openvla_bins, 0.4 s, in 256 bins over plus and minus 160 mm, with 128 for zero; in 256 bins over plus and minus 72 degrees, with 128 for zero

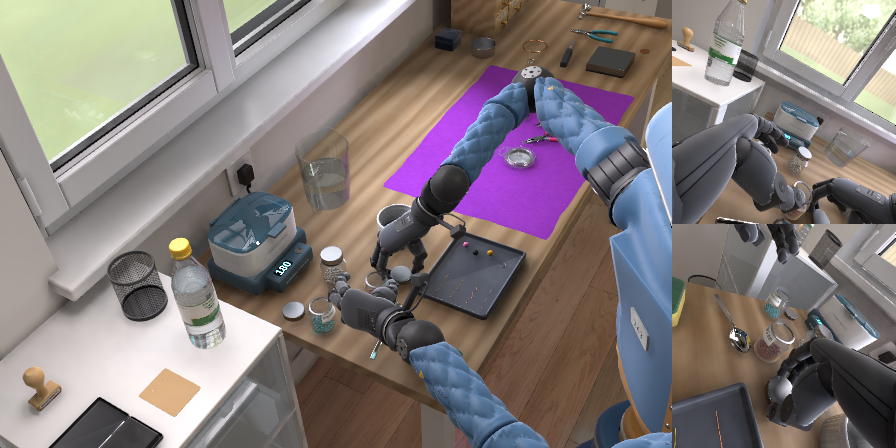R 130 96 1499, 10 74 66, -99 15 -2, 37, tips 17 18 124, 26 72 125, 6 71 125, -14 43 56. L 56 107 1316, 17 -28 95, 99 3 -17, 64, tips 17 -6 123, 27 -87 125, 6 -87 125, -13 -40 67. Camera 1847, -10 -74 -66

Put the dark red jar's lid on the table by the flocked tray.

128 128 128 128 128 128 120 128 124 128 128 131 128 128 131 128 128 128 128 128 128 128 128 128 128 172 128 128 128 128 128 128 128 128 128 128 128 128
